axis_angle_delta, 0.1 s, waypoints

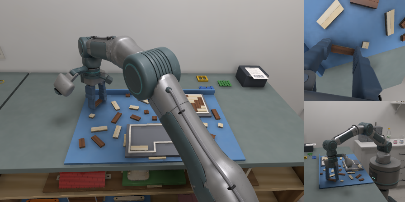R 678 258 39, -13 12 -98, -70 69 18, 59. Base. Camera -37 245 597, 75 -26 -61, -30 -95 4

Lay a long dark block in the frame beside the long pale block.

position: -3.8 -1.9 2.0; rotation: -0.01 0.01 1.00 4.0; gripper: 5.8
base: 0.0 -0.1 0.0
